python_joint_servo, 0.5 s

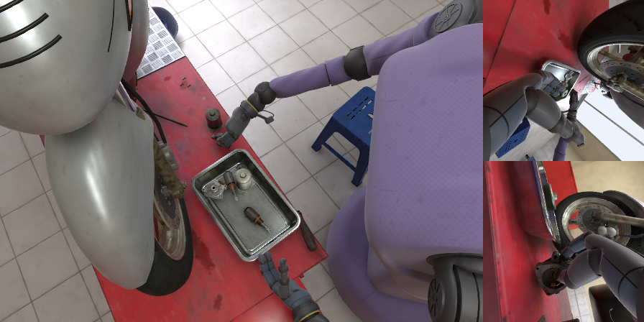R joints 53 24 -40 60 124 -33 -136, 709 -153 403, 66 28 -70, 7 90 43, 2, tips 17 29 105, 26 47 106, 7 47 106. L joints 21 68 -54 118 52 22 147, 473 205 537, 46 -80 40, -45 18 87, 81, tips 17 8 105, 26 -89 106, 7 -89 106. Torso joints 22. Camera 477 342 1386, 14 -40 -91, -97 -23 -5
right.servo_j([0.921, 0.418, -0.695, 1.040, 2.158, -0.581, -2.367])
right.gripper.move(0.002)
right.move_thumb(0.017, 0.029, 0.105)
right.move_index(0.026, 0.047, 0.106)
right.move_middle(0.007, 0.047, 0.106)
left.servo_j([0.363, 1.187, -0.946, 2.056, 0.904, 0.383, 2.565])
left.gripper.move(0.081)
left.move_thumb(0.017, 0.008, 0.105)
left.move_index(0.026, -0.089, 0.106)
left.move_middle(0.007, -0.089, 0.106)
torso.move(0.022)

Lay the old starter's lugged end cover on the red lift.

right.servo_j([0.919, 0.405, -0.684, 1.016, 2.160, -0.593, -2.388])
right.gripper.move(0.000)
right.move_thumb(0.017, 0.033, 0.104)
right.move_index(0.026, 0.044, 0.105)
right.move_middle(0.007, 0.045, 0.106)
left.move_thumb(0.017, 0.009, 0.105)
left.move_index(0.026, -0.089, 0.107)
